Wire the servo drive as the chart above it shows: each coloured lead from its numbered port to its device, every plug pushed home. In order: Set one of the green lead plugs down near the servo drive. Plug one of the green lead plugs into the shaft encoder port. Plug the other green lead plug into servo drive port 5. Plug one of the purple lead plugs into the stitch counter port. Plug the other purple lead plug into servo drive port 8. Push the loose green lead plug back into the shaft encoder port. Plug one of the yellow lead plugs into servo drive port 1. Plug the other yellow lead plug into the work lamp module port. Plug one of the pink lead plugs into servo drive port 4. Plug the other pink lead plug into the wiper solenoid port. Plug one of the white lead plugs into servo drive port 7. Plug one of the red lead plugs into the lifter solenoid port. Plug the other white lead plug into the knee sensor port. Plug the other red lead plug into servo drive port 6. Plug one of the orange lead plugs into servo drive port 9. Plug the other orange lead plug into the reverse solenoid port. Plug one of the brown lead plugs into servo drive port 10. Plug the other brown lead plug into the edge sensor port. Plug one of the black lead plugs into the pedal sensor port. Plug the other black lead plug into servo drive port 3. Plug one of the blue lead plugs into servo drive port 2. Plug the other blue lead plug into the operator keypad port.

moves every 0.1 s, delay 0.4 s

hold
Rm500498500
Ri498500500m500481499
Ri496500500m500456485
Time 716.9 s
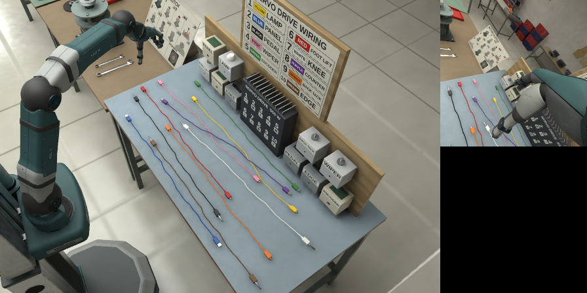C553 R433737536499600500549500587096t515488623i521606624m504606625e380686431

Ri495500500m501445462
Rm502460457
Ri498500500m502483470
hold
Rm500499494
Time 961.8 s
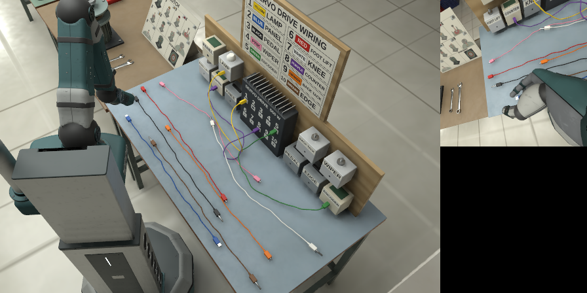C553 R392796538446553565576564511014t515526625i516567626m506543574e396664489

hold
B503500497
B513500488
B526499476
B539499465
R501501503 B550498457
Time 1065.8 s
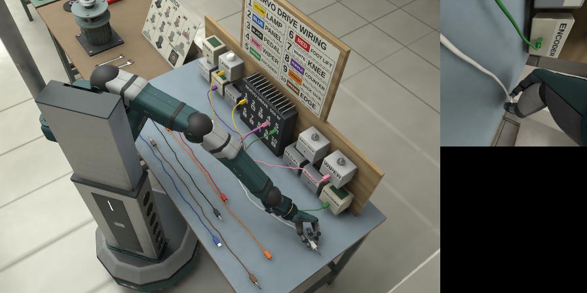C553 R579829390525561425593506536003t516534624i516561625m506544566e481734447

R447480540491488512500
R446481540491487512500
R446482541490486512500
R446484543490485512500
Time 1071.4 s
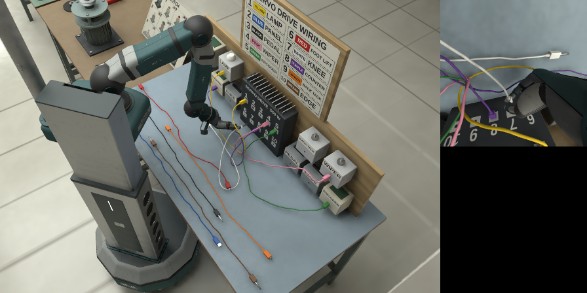C553 R517823515597524491484585551004t516534624i516560625m506545563e481696512

hold
R503500502500500499500
R505500504
R507500505500499499500
R508500505
R507500504
R507500504
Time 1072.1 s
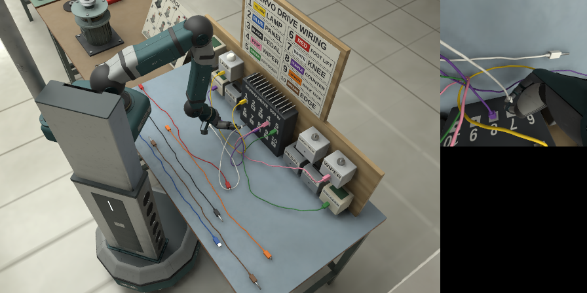C553 R517823516597523491484585551004t516534624i516560625m506545563e481696512

R506500504
R505500504
hold
R501500501500500500500
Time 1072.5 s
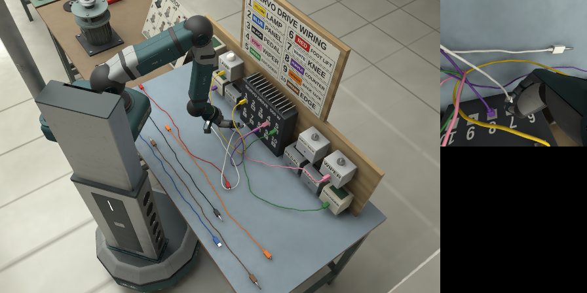C553 R521823518597523492484585551004t517534624i516560625m506545563e481696513

hold
hold
R501500501
R502500502
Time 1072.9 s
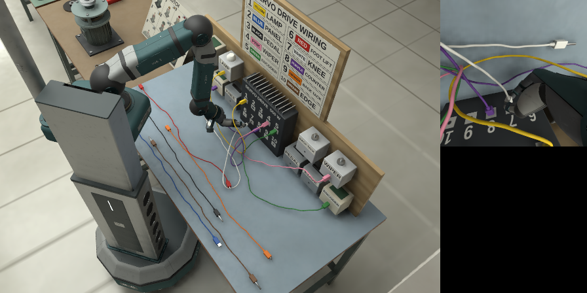C553 R522823519597523492484585551004t517534624i516560625m506545563e480696513

R502500501
hold
hold
hold
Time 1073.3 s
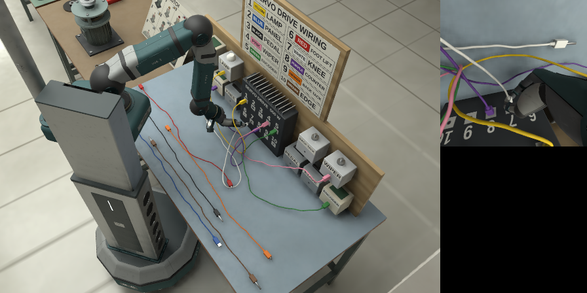C553 R523823520597523492484584551004t517534624i516560625m506545563e480696513

R500500501
R501500501
R502500502
R503499502
R503499502
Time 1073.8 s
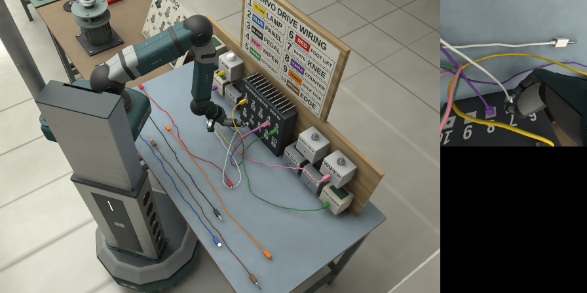C553 R523823519597523492484584551004t517534624i516560625m506545563e480696513

Rt499513496i502484494
hold
R502500501500500499500
hold
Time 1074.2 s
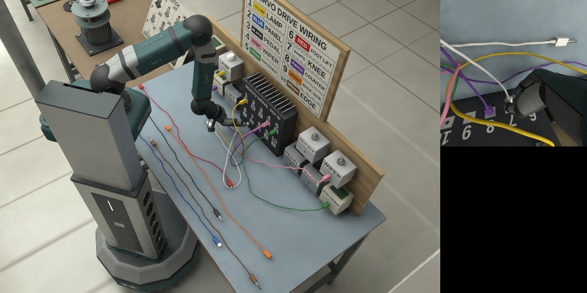C553 R524823520597523493484584551004t517534624i516560625m506545563e480696513

hold
Rt500517495i503481493
Rt501526489i505473487
Rt502528488i506472486
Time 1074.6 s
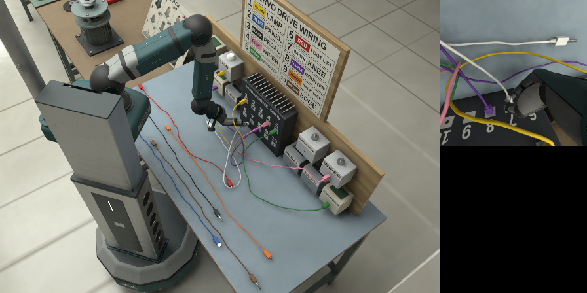C553 R524823520597523493484584551004t517534624i516560625m506545563e480696513

Rt502529488i506471486
hold
R503499502
R505499503500499500500
R507499504
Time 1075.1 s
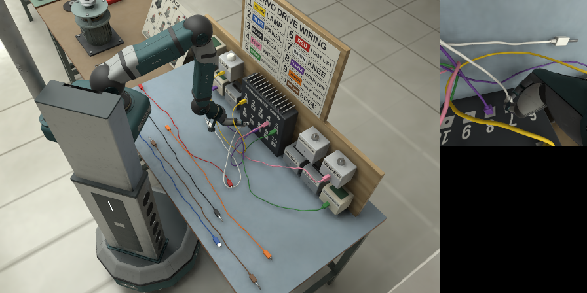C553 R524823520597523493484584551003t517534624i516559625m506545563e480696513

R508500504
R506500503
R507499504
R508499505
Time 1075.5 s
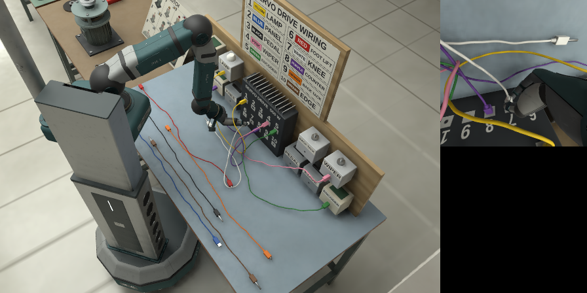C553 R525823521597523493484585551003t517534624i516559625m506545563e480696513

R509499505t500528488
R510499506
R511499507
R511499507500499499500
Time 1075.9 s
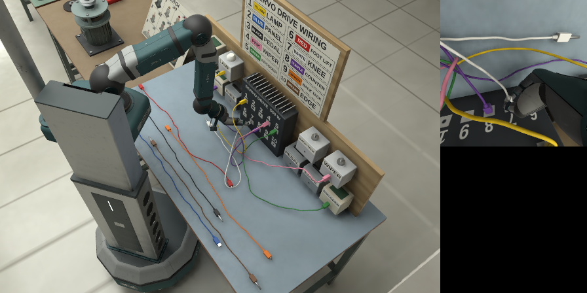C553 R526823521597523493483585551003t518534624i516559625m506545563e480696514

R510499506
R509499505
R510499506
R510499506t501530487i505473487
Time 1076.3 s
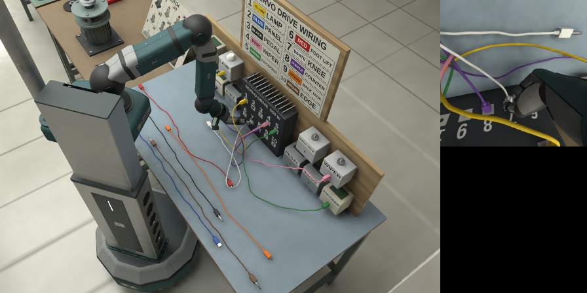C553 R528823523597523494483585551003t518534624i516559625m506545563e480696514

hold
hold
R505499503t500516495i502486495
R500500500t499500500i499500500
